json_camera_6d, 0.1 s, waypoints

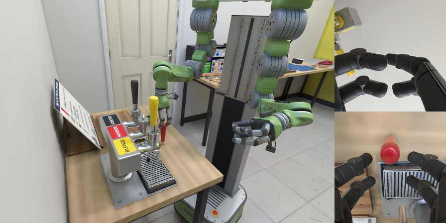R -33 51 934, -4 89 45, 47 42 -78, 45, tips 18 -30 147, 18 31 147, -18 30 147, -18 -30 147. L 204 82 554, -91 28 -29, 33 10 -94, 0, tips 0 0 146, 18 -11 108, -18 -11 108, -18 11 108. Base. Camera 605, 4 -89 -45
{"right": {"position": [-0.033, 0.051, 0.934], "rotation": [0.882, -0.184, 0.433, 0.469, 0.418, -0.778], "gripper": 0.045, "thumb": [0.018, -0.030, 0.147], "index": [0.018, 0.031, 0.147], "middle": [-0.018, 0.030, 0.147], "ring": [-0.018, -0.030, 0.147]}, "left": {"position": [0.204, 0.082, 0.554], "rotation": [0.237, 0.954, 0.184, 0.332, 0.098, -0.938], "gripper": 0.000, "thumb": [0.000, 0.000, 0.146], "index": [0.018, -0.011, 0.108], "middle": [-0.018, -0.011, 0.108], "ring": [-0.018, 0.011, 0.108]}, "base": [0.000, 0.000, 0.000]}

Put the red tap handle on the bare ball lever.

{"right": {"position": [-0.033, 0.068, 0.942], "rotation": [0.882, -0.181, 0.434, 0.469, 0.417, -0.779], "gripper": 0.045, "thumb": [0.018, -0.030, 0.147], "index": [0.018, 0.031, 0.147], "middle": [-0.018, 0.031, 0.147], "ring": [-0.018, -0.030, 0.147]}, "left": {"position": [0.203, 0.082, 0.554], "rotation": [0.235, 0.954, 0.186, 0.330, 0.102, -0.939], "gripper": 0.000, "thumb": [0.000, -0.001, 0.146], "index": [0.018, -0.012, 0.110], "middle": [-0.018, -0.012, 0.108], "ring": [-0.018, 0.011, 0.109]}, "base": [0.000, 0.000, 0.000]}
